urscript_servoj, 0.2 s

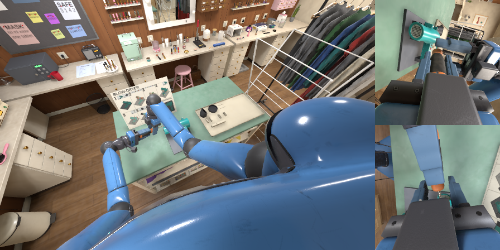R joints -16 31 77 18 -108 -85, 572 -2 172, -9 29 -95, 96 29 0, 45. L joints 2 10 86 68 -78 11, 563 29 181, 28 -90 -34, 10 -32 94, 30. Torso joints 827. Base. Camera 95 -30 860, 50 -23 -83, -42 -91 0
servoj([-0.2836, 0.5464, 1.3454, 0.3217, -1.8817, -1.4800]) # right
rq_move(132) # right
servoj([0.0325, 0.1809, 1.4936, 1.1911, -1.3577, 0.1917]) # left
rq_move(174) # left
set_torso([0.827])
set_base([0.000, 0.000, 0.0000])

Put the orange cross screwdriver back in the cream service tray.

servoj([-0.2836, 0.5470, 1.3465, 0.3219, -1.8838, -1.4793]) # right
rq_move(240) # right
servoj([0.0327, 0.1803, 1.4944, 1.1922, -1.3577, 0.1915]) # left
rq_move(254) # left
set_base([0.000, 0.000, -0.0002])
